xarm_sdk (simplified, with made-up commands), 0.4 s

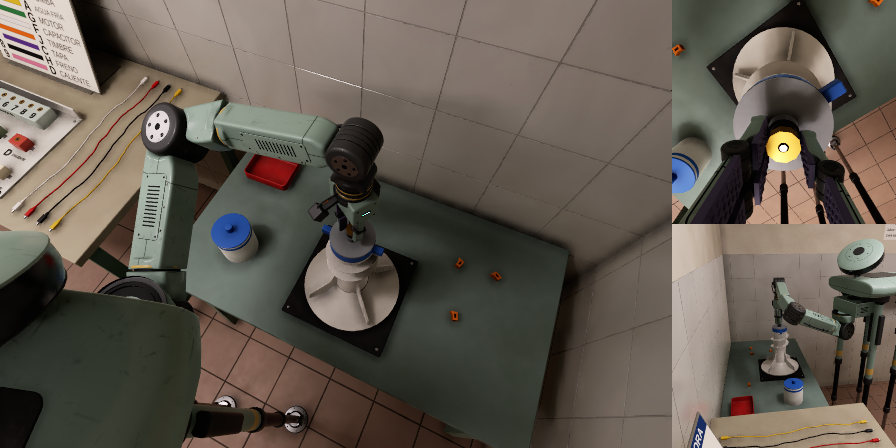R 477 -329 357, 0 0 -100, -79 -61 0, 26. Base. Camera 126 -361 1029, 47 9 -88, 13 -99 -3
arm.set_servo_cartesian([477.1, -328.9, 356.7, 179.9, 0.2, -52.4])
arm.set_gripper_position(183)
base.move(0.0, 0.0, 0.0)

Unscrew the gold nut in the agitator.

arm.set_servo_cartesian([478.3, -328.4, 357.6, 179.9, 0.2, 1.8])
arm.set_gripper_position(142)
base.move(0.1, 0.0, 0.0)
